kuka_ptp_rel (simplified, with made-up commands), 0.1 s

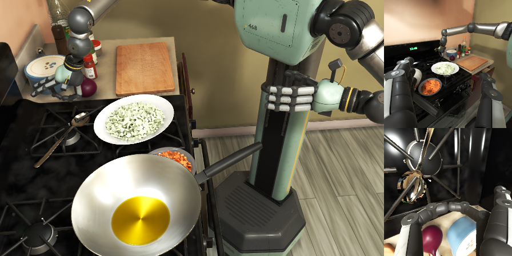R joints 101 48 -110 75 -69 -15 156, 691 -463 100, 35 -30 -89, 68 -57 46, 0, tips 0 -8 129, 23 92 138, 0 7 131, -23 96 135. L joints -10 54 39 129 -60 45 153, 403 226 334, 24 -97 -7, -97 -24 -10, 126, tips 0 76 145, 23 -74 147, 0 -74 147, -23 -74 147. Torso joints 871. Camera 1086 569 840, -54 -52 -66, -69 72 -1

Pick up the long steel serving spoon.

R: GRIP(51.1)
R: SET_thumb({thumb_x 0.0, thumb_y -27.3, thumb_z 9.2})
R: SET_index({index_x 0.0, index_y -5.5, index_z 3.3})
R: SET_middle({middle_x 0.0, middle_y 20.3, middle_z 8.2})
R: SET_ring({ring_x 0.0, ring_y -8.6, ring_z 4.5})
